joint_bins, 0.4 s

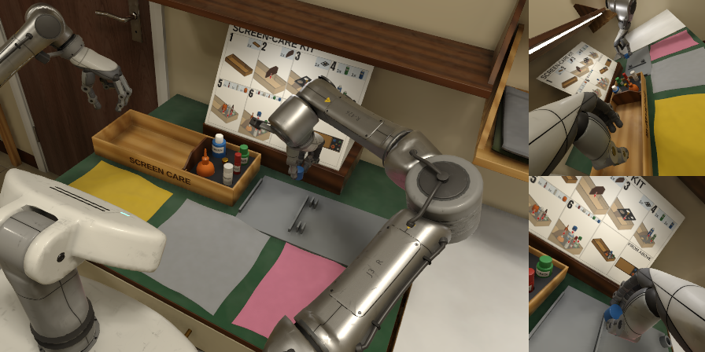R joints 109 51 -91 89 -101 72 -106, 682 -95 133, 0 0 -100, 98 -17 0, 21, tips 15 32 134, 25 69 135, 7 69 135, -11 46 60. L joints 58 76 -21 93 110 -90 -25, 621 411 190, -1 0 -100, -50 86 0, 35, tips 14 -25 134, 25 -76 135, 7 -76 135, -11 -43 71. Torso joints 499. Base. Camera -114 -281 800, 72 24 -65, 39 -92 9

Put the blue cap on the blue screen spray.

134 100 133 98 135 136 124 16 127 128 128 128 128 128 128 128 128 128 128 128 128 128 128 128 128 128 128 86 128 128 128 128 128 128 128 128 128 128 128 128 128 128 128 128
